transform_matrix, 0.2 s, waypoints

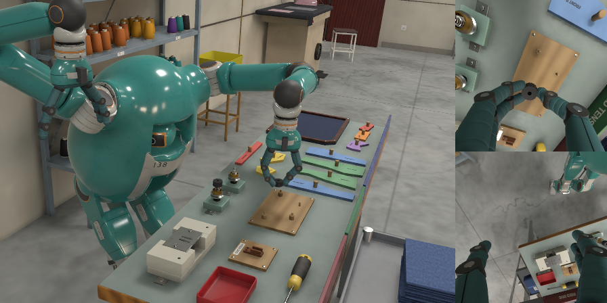R 285 -419 1127, 0 0 -100, 0 100 0, 126, tips 0 -75 146, 12 74 147, -12 74 147. L 536 22 940, 1 -1 -100, 78 62 1, 17, tips 0 17 146, 12 -17 147, -12 -17 147. Base. Camera 1158 -962 1495, -58 71 -39, 76 65 6
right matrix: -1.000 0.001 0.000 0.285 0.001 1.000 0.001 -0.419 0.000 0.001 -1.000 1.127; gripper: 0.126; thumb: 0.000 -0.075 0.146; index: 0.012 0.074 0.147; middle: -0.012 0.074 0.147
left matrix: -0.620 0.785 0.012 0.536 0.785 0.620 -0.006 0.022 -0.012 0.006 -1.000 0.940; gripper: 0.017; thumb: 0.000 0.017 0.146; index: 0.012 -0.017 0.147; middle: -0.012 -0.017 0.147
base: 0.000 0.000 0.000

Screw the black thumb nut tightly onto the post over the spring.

right matrix: -1.000 0.001 -0.001 0.285 0.001 1.000 0.000 -0.419 0.001 0.000 -1.000 1.126
left matrix: -0.723 0.691 0.006 0.485 0.691 0.723 0.001 0.024 -0.004 0.004 -1.000 0.953; gripper: 0.001; thumb: 0.000 0.007 0.142; index: 0.012 -0.011 0.145; middle: -0.012 -0.010 0.145
